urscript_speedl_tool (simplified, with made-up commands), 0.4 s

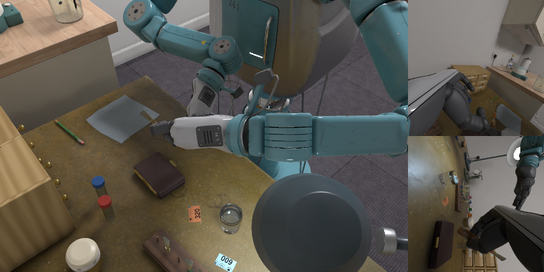R -70 598 565, -65 73 -20, 0 -27 -96, 11, tips 15 32 125, 21 57 126, 5 58 125. L -50 458 477, -35 52 78, 92 7 38, 28, tips 16 -17 107, 16 -77 108, 7 -43 74. Camera 714, -1 72 69, 100 1 0

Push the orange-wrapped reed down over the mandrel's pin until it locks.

right: speedl(in_tool([0.057, -0.029, -0.017, 0.30, 0.54, 0.36]), a=5)
right: rq_move(255)
right: set_thumb([0.000, 0.000, 0.000])
right: set_index([0.000, 0.000, 0.000])
right: set_middle([0.000, 0.000, 0.000])
left: speedl(in_tool([0.000, 0.003, -0.004, 0.01, -0.03, 0.00]), a=5)
left: rq_move(180)
left: set_thumb([0.000, 0.000, 0.000])
left: set_index([0.000, 0.000, 0.000])
left: set_middle([0.000, 0.000, 0.000])
